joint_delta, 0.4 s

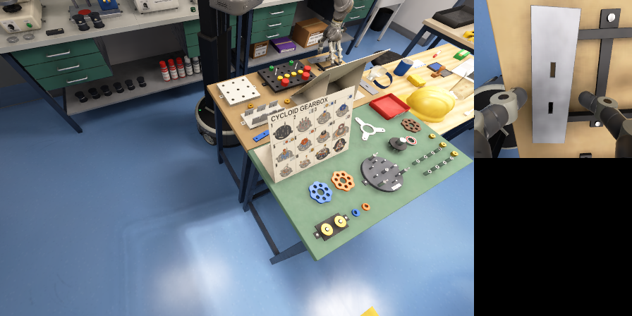R joints -56 65 -35 87 34 49 21, 584 312 868, 3 -2 -100, 84 -54 4, 64, tips 0 -45 176, 30 124 157, 0 43 178, -30 125 157. Torso joints 892. Base. Camera 852 -1098 1588, -29 45 -84, 81 59 4

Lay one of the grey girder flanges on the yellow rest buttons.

R507521513494520474504501t500500500i500499500m500500500r500500500 B500500500
